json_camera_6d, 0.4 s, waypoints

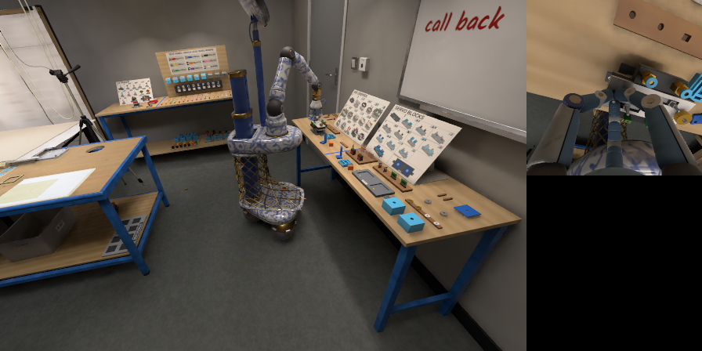R 410 -441 1751, 9 84 54, -4 54 -84, 5, tips 0 -10 145, 8 5 145, -10 6 145. Base. Camera 1392, -9 -84 -53
{"arm": {"position": [0.410, -0.441, 1.751], "rotation": [0.995, -0.058, -0.080, -0.036, 0.544, -0.838], "gripper": 0.005, "thumb": [0.000, -0.010, 0.145], "index": [0.008, 0.005, 0.145], "middle": [-0.010, 0.006, 0.145]}, "base": [0.000, 0.000, 0.000]}

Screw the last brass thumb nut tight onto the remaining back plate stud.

{"arm": {"position": [0.409, -0.441, 1.750], "rotation": [0.942, 0.106, -0.318, -0.323, 0.540, -0.777], "gripper": 0.002, "thumb": [0.000, -0.009, 0.145], "index": [0.007, 0.004, 0.145], "middle": [-0.008, 0.006, 0.144]}, "base": [0.000, 0.000, 0.000]}
